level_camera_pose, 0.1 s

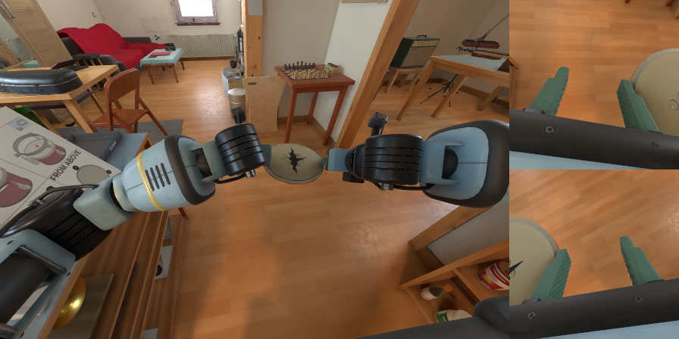R 229 312 353, 10 67 73, 99 -1 -13, 60. L -15 313 379, 4 68 74, 100 2 -6, 59. Base. Head -8 44. Camera 455, 0 69 72, 100 0 0
R557578338510567573599499487060 L496578345504568574600502494059 B500500500 E500500

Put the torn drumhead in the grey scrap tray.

R555578338507567574599501490062 L499578344507567573600500491062 B505495506
